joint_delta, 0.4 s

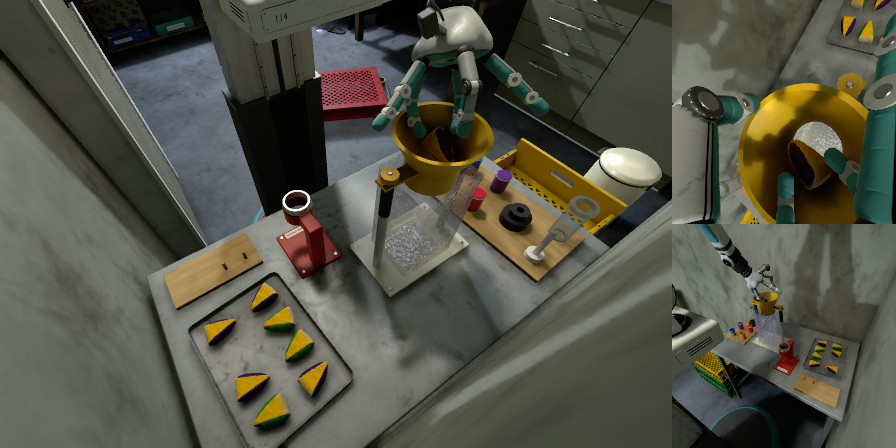R joints -13 14 132 97 -23 116, 572 14 364, 54 -28 -79, -70 37 -61, 84, tips 0 -48 147, 111 -36 131, 29 42 146, -28 42 146, -113 -37 129. Torso joints 878. Camera 817 -334 673, -50 30 -81, 54 84 -3

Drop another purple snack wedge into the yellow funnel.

R497482503537496462530t500482500i503499497m510511501r490511501l500500500
